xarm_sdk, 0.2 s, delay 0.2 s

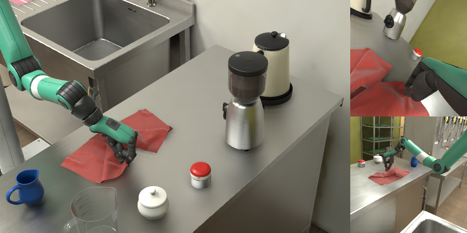R 769 -21 933, 4 1 -100, 92 38 5, 0, tips 22 46 153, 27 65 155, 9 54 84. Camera 1729 -768 2027, -55 56 -61, 73 68 -4
arm.set_servo_cartesian([769.0, -21.4, 933.3, 177.4, 0.2, 112.5])
arm.set_gripper_position(0)
arm.move_thumb(22.1, 46.0, 153.4)
arm.move_index(26.5, 64.6, 155.2)
arm.move_middle(8.7, 54.1, 83.7)

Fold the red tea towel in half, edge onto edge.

arm.set_servo_cartesian([768.6, -31.4, 991.8, 172.3, 0.4, 119.1])
arm.move_thumb(22.8, 58.8, 149.6)
arm.move_index(28.0, 49.0, 150.2)
arm.move_middle(8.7, 55.1, 79.5)
